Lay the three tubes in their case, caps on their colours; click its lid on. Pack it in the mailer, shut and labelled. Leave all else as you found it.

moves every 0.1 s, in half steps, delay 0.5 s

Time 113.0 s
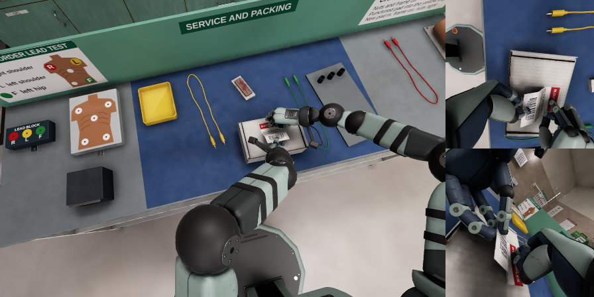C573 R538675328464593509410462521000t518537568i515540604m505536563r492534556e611600274 L543669310534540585513408537000t513467604i517457606m502459605r490462603e494582243

R498504490 Lt499509500i500487499m500489500r500486500
R486504488i500497499 Lt499506500i499488498m501492500
R486502490i500496499 Lt500501500m501496500
R492504492i500496499 Lt500499500m501498500
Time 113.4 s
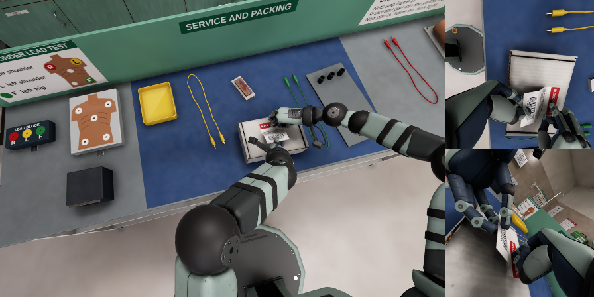C573 R542675328463593509410462521000t518537568i514544606m505536563r492534556e613600274 L543669310534540585513408537000t514468605i518456606m501458605r490460602e494582243

Ri500496499 Li500503501m502499500
Ri500496499 Li500505501
L498498496i500505501
L498498492e490508504
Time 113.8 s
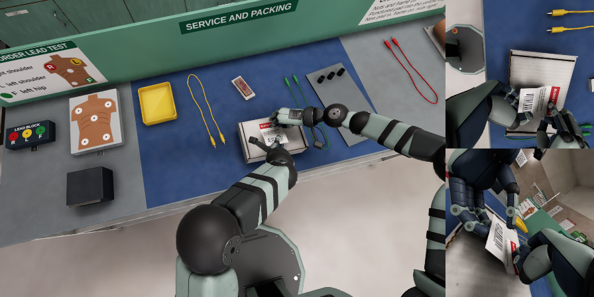C573 R541675327463593509410462521000t518537568i514543605m505536563r492534556e613600273 L543669310534540585514408537019t513476604i518443604m502446605r490447602e494582243

L500496490m500501500e486510506
L500496486e488508504
L504494476i501501500
L506494464
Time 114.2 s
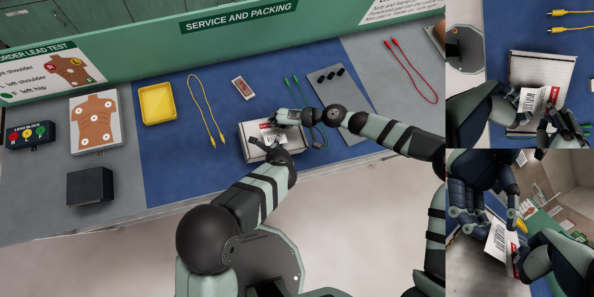C573 R541675327463593509410462521000t518537568i514540605m505536563r492534556e612600273 L543669310534540585514408537018t513475604i517444605m504445605r490446602e494582243

Ri500499500 L508492460i500503499
L506494464i499504499
L502496480i499501500
Ri500501500
